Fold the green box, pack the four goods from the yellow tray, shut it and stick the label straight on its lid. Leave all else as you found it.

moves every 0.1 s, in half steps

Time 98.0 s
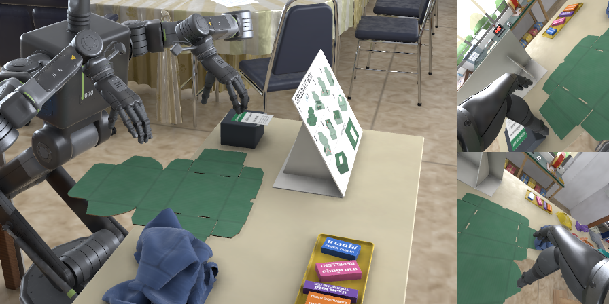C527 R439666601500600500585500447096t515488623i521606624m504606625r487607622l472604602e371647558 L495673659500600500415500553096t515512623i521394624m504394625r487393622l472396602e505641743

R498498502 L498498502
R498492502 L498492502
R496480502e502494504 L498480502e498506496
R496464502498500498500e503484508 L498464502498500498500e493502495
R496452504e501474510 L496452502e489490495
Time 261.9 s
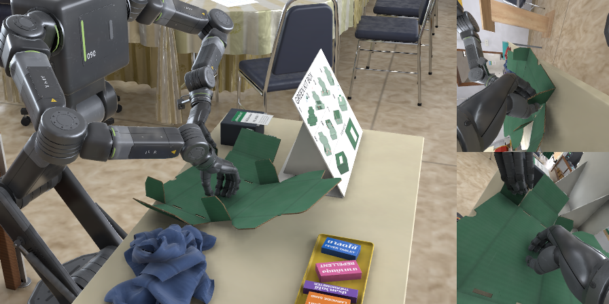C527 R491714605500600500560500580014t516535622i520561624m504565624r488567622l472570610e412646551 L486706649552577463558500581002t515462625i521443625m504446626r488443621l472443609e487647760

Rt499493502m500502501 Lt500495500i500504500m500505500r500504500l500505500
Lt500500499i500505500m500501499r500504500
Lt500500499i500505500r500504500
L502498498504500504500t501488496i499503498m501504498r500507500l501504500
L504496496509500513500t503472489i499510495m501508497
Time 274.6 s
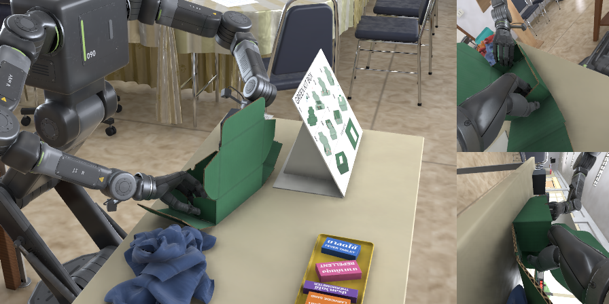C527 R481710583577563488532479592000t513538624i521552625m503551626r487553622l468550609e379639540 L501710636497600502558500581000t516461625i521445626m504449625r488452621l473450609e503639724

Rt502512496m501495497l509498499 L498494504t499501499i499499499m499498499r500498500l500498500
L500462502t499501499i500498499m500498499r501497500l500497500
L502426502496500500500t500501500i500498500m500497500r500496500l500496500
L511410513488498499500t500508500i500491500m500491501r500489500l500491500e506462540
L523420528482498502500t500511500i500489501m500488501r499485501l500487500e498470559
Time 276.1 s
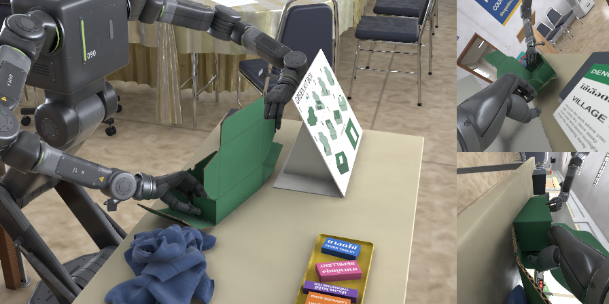C527 R481710583577563488532479592000t513537624i521552625m504551626r488553622l470550609e379639540 L529696667493591459555538574022t515472625i521435626m504434625r488434622l473432609e495641752

hold
hold
hold
hold
L500530500498502502500t500499500m500501500r500501500l500501500
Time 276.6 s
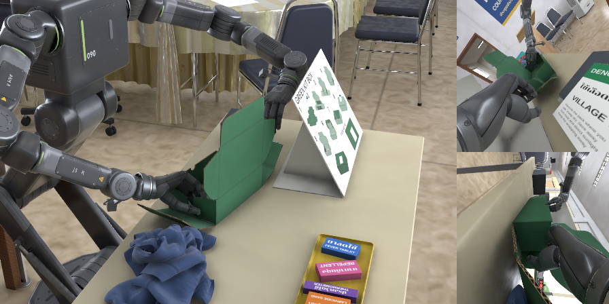C527 R481710583577563488532479592000t513537624i521552625m504551626r488553622l470550609e379639540 L529696667493591460555537574022t515472625i521435626m504434625r488434622l473432609e495641752

L498560498492502505500t500497500i500502500m500503500r500503500l500503500
L491574491489502507500t500495499i500503499m500501500
L488562483487502507500t501491498i500505499m500502500r500501500l500501500
L483530474489502507500t500501500i501500500m500501500
L478494466i500498501m500499500r500498500l500498500
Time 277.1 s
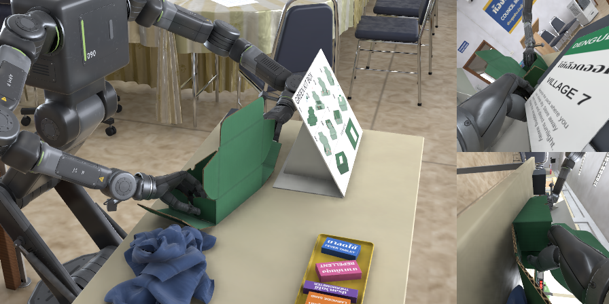C527 R481710583577563488532479592000t513537624i521552625m504551626r488553622l470550609e379639540 L526710664487586451554547569012t516466623i521439625m504437625r488436622l473434609e493651744

L478476464498500502500e504492502
L478472466498500502500t500504500i500497500m500496500r500497500l500497500e504488504
L478472466498500504500t500504500i500497500m500495500
L476474466501500508500t500502500
L474478466503500510500t500504500i500495500m500494500r500496500l500496500
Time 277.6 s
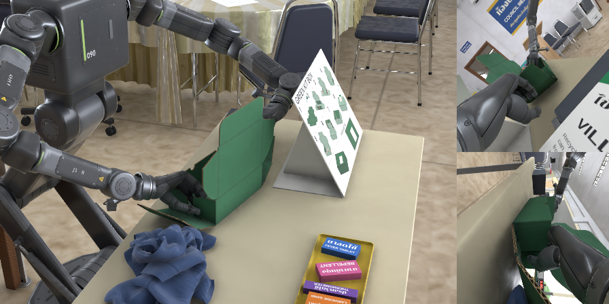C527 R481710583577563488532479592000t513537624i521552625m504551626r487553622l470550609e379639540 L520703654483585451552550569025t515473624i521433626m504432625r488433622l473431609e494650744

L474480464505500510500i500497500m500496500r500497500l500497500
L474480464507502509500t500507500i500494500m500492500r500494500l500494500
L474480464507500509500t500503500i500498500m500496500r500498500l500497500
L472482465507500509500t500507500i500493500m500491500r500493500l500493500e511490487
L470482463507500509500t500503500i500497500m500495500r500497500l500497500
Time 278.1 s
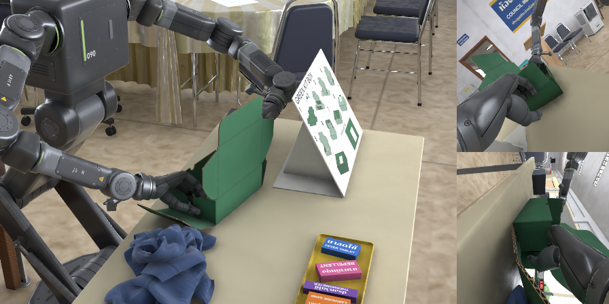C527 R481710583577563488532479592000t513537624i521552625m504551626r488553622l470550609e379639539 L513699646476586456548550572038t515479624i521427626m504425625r488427622l472424609e496648741

L474486462507500505500t500507500i500493500m500490500r500493500l500493500
L476492464504500504500t500509501i500492500m500488500r500492500l500492500
L485494475t500508500m500488500
L495498490
Li500496500
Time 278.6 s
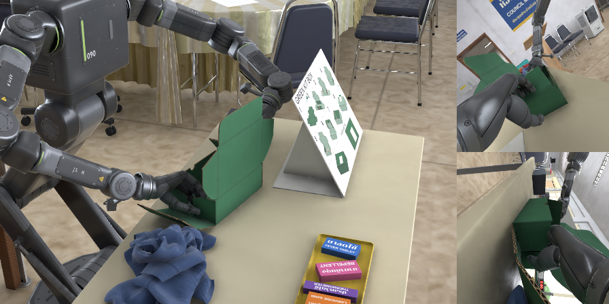C527 R481710583577563488532479592000t513537624i521552625m504551626r488553622l470550609e379639539 L508696639473587458546550573058t515490624i521419626m504413624r488417622l472414609e497648738

hold
Li500496500m500497501
Lm500498501
Rt500512496r500499500l509499499 Lm500499501
Li500497499m500500501
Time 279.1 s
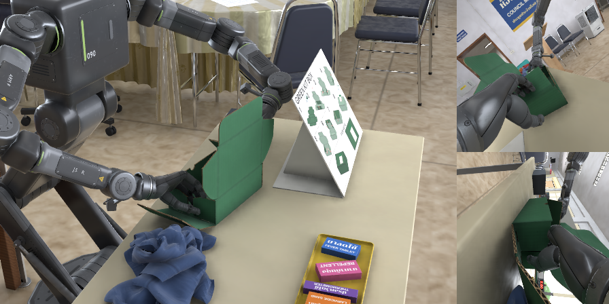C527 R481710583577563488532479592000t513537624i521552625m504551626r487553622l470550609e379639539 L508696639473587458546550573060t515490624i521416626m504413625r488416622l472414609e497648738

Lm500500501
Lm500501501e490518499
Li500501500m500501501e484532498
Li500502501e482536498
Lm500501500e483534496
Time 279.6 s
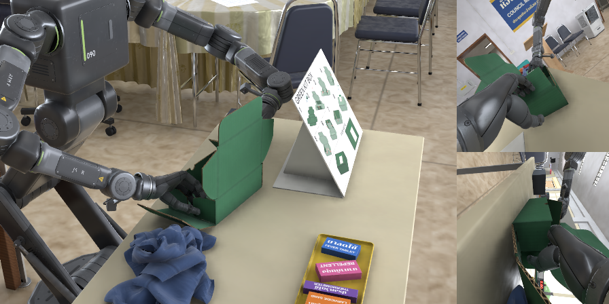C527 R480710583577563488532479592000t513537624i521552625m504551626r487553622l470550609e379639540 L508696639473586458546550573060t515490624i521415625m504414626r488416622l472414609e494653737

Le483530494
Li500501500m500502500
hold
hold
L485508475496500498500t500501500m500499500r500499500l500499500
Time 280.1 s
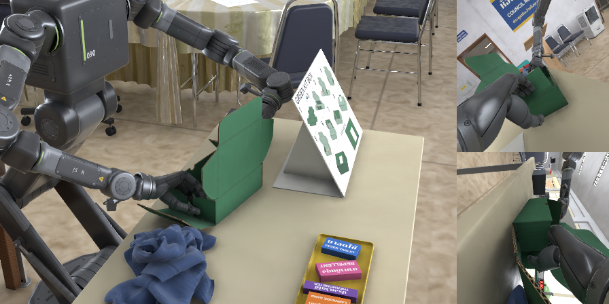C527 R480710583577563488532479592000t513537624i521552625m504551626r487553622l470550609e379639540 L508696639473586458546550573059t515490624i521416625m504416626r488416622l472414609e492657737

L473514452489500495500m500499500
L470520445488500483500
L479524454489500471500t500499500m500499500r500501500l500501500
L491524469494498464500
Rt499512496r500498499l507499500 L498520484502494462500t500497500m500502500r500502500l500502500
